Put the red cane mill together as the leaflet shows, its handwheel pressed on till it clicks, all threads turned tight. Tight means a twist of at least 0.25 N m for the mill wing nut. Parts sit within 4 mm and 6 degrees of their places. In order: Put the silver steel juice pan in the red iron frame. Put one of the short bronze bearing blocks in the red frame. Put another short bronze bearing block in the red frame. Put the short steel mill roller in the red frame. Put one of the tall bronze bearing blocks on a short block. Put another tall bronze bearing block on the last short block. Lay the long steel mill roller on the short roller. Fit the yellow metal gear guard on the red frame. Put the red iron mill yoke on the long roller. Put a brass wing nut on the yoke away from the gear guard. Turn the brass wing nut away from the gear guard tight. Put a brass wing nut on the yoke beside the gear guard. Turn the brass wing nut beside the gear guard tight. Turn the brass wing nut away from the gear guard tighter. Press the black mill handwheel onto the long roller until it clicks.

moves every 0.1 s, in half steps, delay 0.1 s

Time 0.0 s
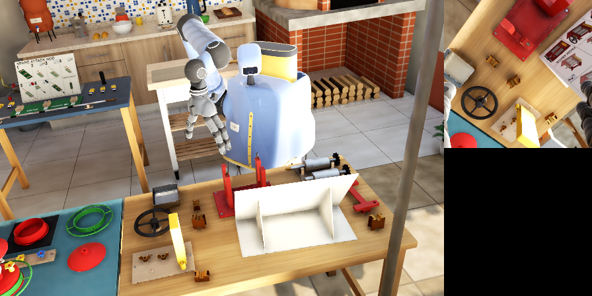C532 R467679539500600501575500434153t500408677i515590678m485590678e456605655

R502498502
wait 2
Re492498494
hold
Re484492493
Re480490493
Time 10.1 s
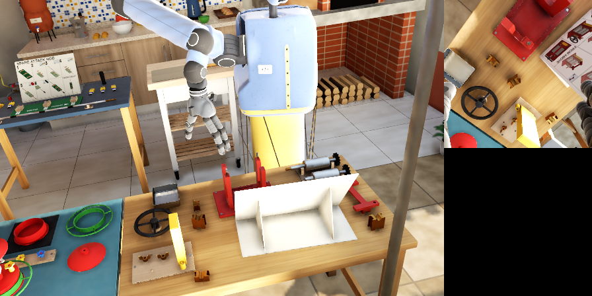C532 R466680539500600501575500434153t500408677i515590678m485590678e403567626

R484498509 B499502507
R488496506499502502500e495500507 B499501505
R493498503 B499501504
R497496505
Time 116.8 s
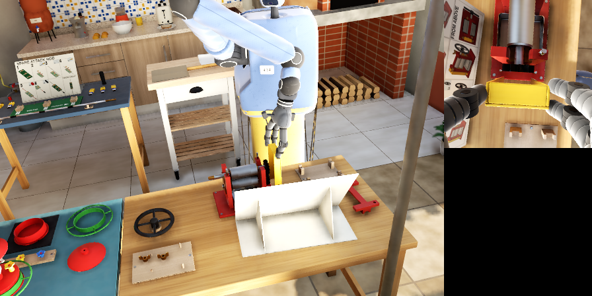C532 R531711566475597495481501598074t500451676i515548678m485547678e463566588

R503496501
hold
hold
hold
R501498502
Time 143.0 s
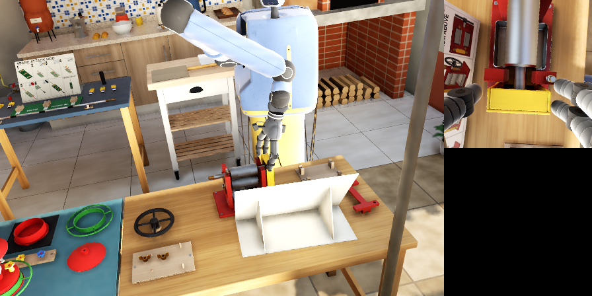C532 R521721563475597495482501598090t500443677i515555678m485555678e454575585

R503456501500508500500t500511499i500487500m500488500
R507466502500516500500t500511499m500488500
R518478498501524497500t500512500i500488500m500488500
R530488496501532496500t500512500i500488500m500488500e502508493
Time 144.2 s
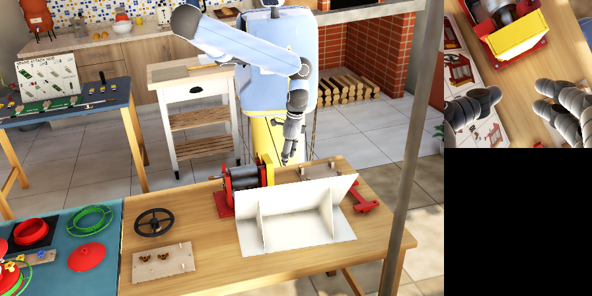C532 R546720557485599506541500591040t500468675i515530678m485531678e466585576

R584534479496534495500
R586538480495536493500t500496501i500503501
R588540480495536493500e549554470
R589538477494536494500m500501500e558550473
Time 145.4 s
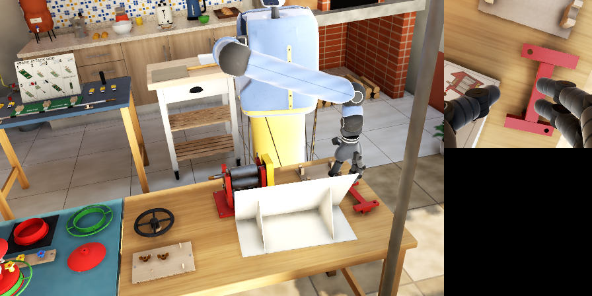C532 R601743543498600503593501536044t500466677i515532678m485533678e505615562

R538510493495518498500
R520506497497508499500
R507504502497502499500
hold
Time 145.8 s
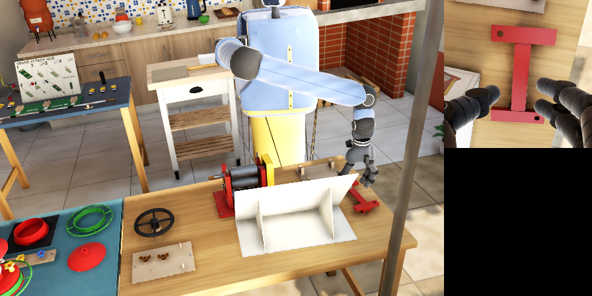C532 R608746542499600501597501525044t500466677i515532678m485533678e510618562

hold
hold
R501506504
R502516506
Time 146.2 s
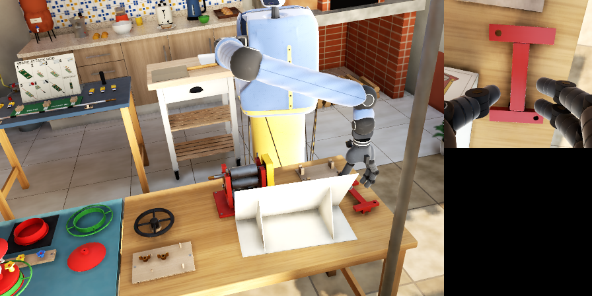C532 R608746542500600500597500525044t500466677i515532678m485533678e509619562

R501536508
R500548506t500504500i500495500m500495500
R500546506t500505500m500494500
R501536504i500495500
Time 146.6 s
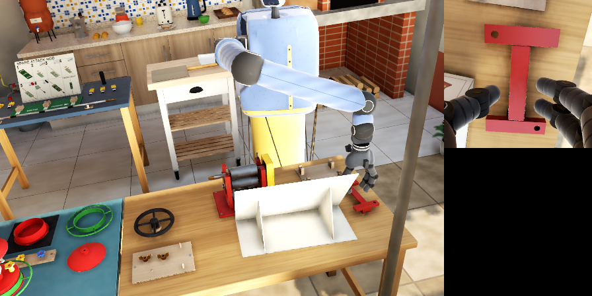C532 R608754543500600500597500525041t500468676i515530678m485531678e510625561

R501526504t500505500i500495500m500494500
R501518502t500505500i500496500
R500506500t500504499i500497499m500496499
Rt500512496i500490497m500490497
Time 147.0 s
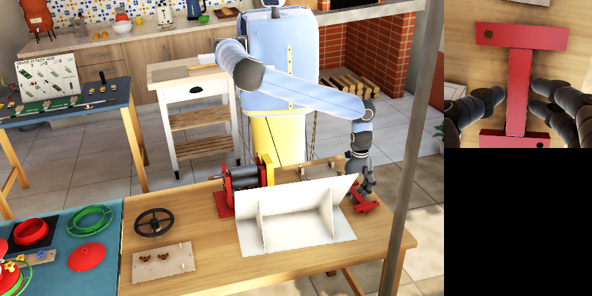C532 R608760543500600500597500525029t500474676i515525678m485524678e511628560

Rt500503499i500497499m500497499
Rt500511497i500491498m500491498
Rt500521491i500483494m500482493
Rt500528487i500478491m500477491
hold
Rt500527487i500477491m500477491
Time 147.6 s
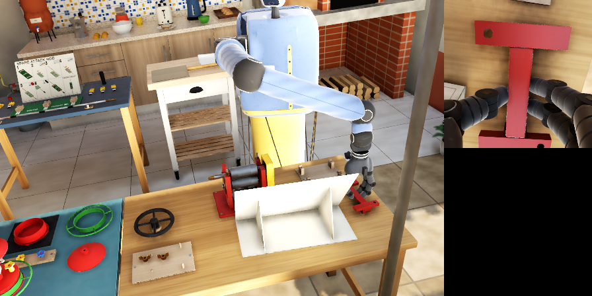C532 R608760543500600500597500525020t500479675i515521677m485521677e511628560

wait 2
R499482503i500478491
R494462506500496500500e491472503
R477432514500488500500e470446506
R459404523500478500500e450430509
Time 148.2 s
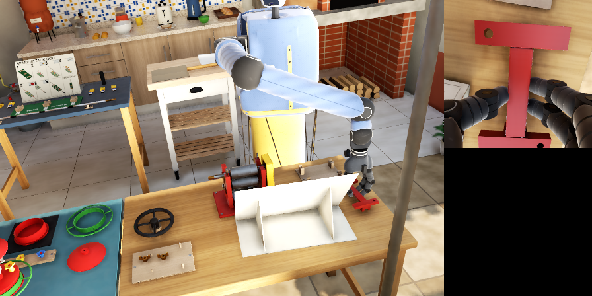C532 R606753544500600500596500529020t500479675i515521677m485521677e508622561

R443396526500472500500e434424512
R435402525500468500500e429424516
R428414523502466499500e426430519
R423420521503464501500e421434521
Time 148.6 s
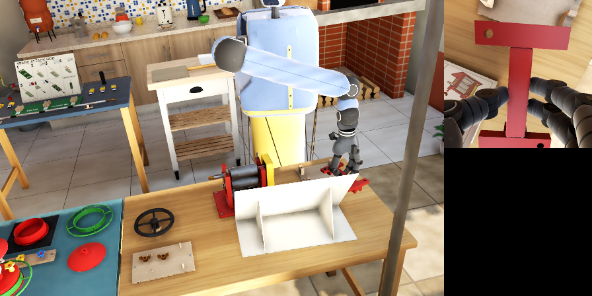C532 R593734549501600499587500550020t500479675i515521677m485521677e492606564

R416424519503462501500e416438525
R411430518503462501500e413440530
R406434516501462502500e410446534
R403438515501462502500e409448538
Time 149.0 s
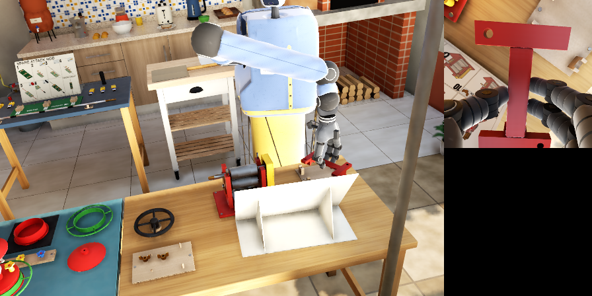C532 R574720553501600500570500571020t500479675i515521677m485521677e473593571

R401444514501462502500e408454541
R400450512503462501500e407462543
R398456512503460501500e406466546
R398460510501462502500e407470549
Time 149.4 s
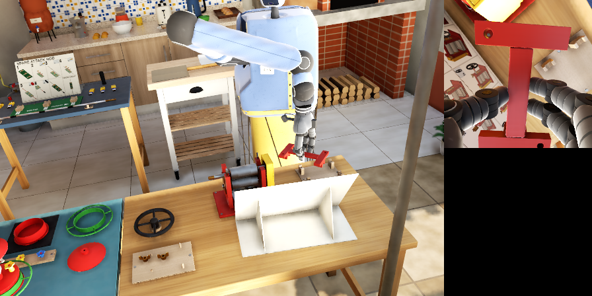C532 R552711555501600500547500588020t500479675i515521677m485521677e453584580

R393462510501462502500e406476552
R393464510501462502500e407478556
R393470510501462502500e410482557
R393476510501462502500e412490558
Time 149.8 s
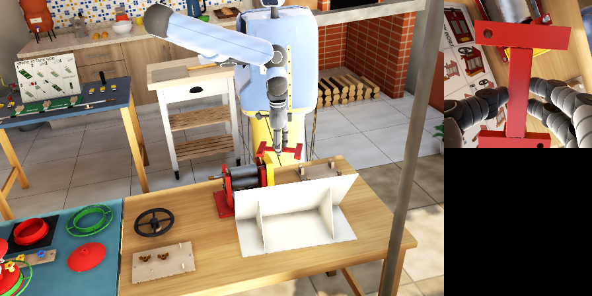C532 R529705557501600500521500598020t500479675i515521677m485521678e433579592

R391480511501462502500e412494563
R394486512501464502500e417498561
R400498512501466502500e424506554
R415508513501470502500e435514544
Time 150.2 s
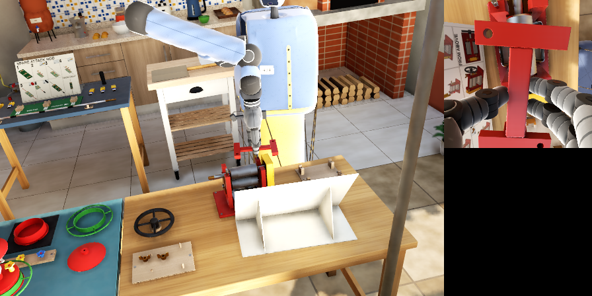C532 R506704558500600500494500600020t500479675i515521677m485521678e415579605

R438518509501478502500e455518529
R464520506501488502500e472518512
R487520505501494502500e487518498
R497516503e494516496
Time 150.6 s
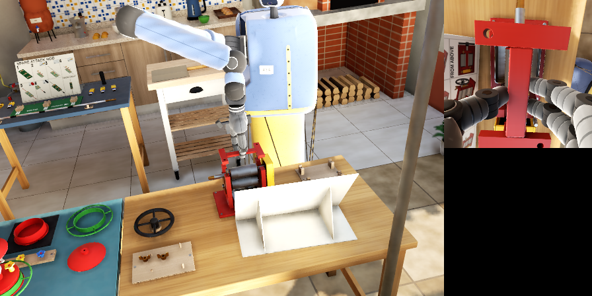C532 R496709560500600501482499598020t500479675i515521677m485521678e408582608

R501508502e497510497
Re496504501
hold
hold
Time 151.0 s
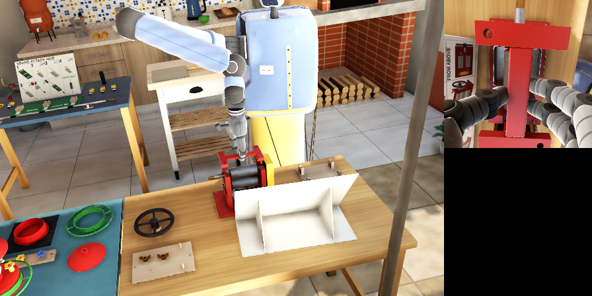C532 R496711560500600501482499598020t500479675i515521677m485521678e408583608

hold
hold
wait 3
R505496502
R507500502
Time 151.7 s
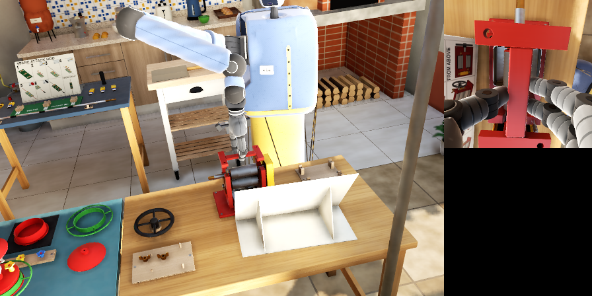C532 R496711560500600501482499598020t500479675i515521677m485521678e408583607

R506502500497498499500
R504504501
R503504503
R503504501
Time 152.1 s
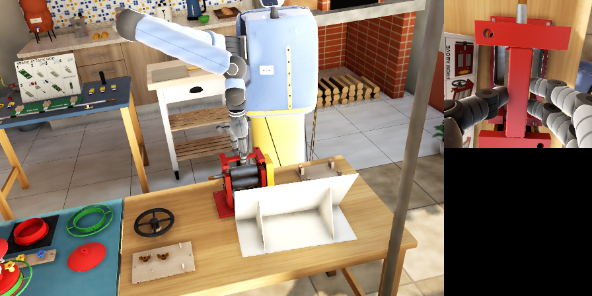C532 R497714560500600500481500598020t500479675i515521677m485521678e408585606

R503504501t500527488m500476490
R503504501
R503504503
R503504501
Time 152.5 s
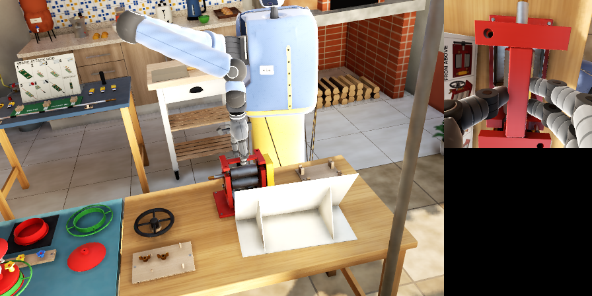C532 R497716559500600500481500598020t500479675i515521677m485521678e408586605

R501504502
R501504502
R503504503e501502497
R503504503
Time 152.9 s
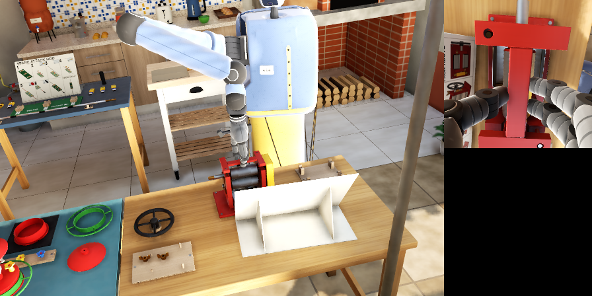C532 R497718559500600500481500598020t500479675i515521677m485521678e408587604

R503504501
R501504502
R501504502
R503502501
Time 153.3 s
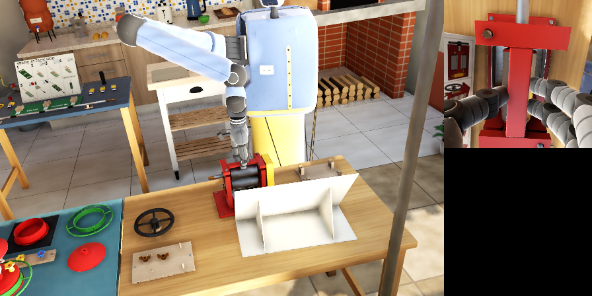C532 R497721559500600500481500598020t500479675i515521677m485521678e408588604

R503504501
R503502501
R501502504
R503492501
